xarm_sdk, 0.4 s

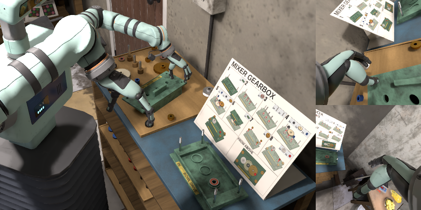R 432 -135 1312, 0 0 -100, 100 0 0, 81, tips 13 -10 103, 18 89 104, 3 90 105. L 336 499 947, 1 0 -100, -100 -7 -1, 44, tips 13 -11 105, 20 -68 105, 5 -68 105. Base. Camera 712 -659 1848, -28 70 -65, 93 37 0
right.set_servo_cartesian([431.9, -135.1, 1312.1, -179.8, 0.1, 90.1])
right.set_gripper_position(850)
right.move_thumb(12.6, -10.3, 103.3)
right.move_index(17.8, 89.0, 104.3)
right.move_middle(3.4, 89.6, 105.3)
left.set_servo_cartesian([336.1, 498.8, 947.1, -179.5, -0.1, -86.0])
left.set_gripper_position(464)
left.move_thumb(12.7, -11.1, 104.6)
left.move_index(19.8, -67.6, 105.3)
left.move_middle(4.9, -67.9, 105.3)
base.move(0.0, 0.0, 0.0)

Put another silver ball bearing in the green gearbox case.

right.set_servo_cartesian([432.0, -135.2, 1312.0, -179.8, 0.1, 90.1])
left.set_servo_cartesian([279.1, 585.6, 932.7, -179.7, 0.3, -77.2])
left.set_gripper_position(463)
left.move_thumb(12.8, -11.4, 104.5)
left.move_index(19.8, -67.8, 105.3)
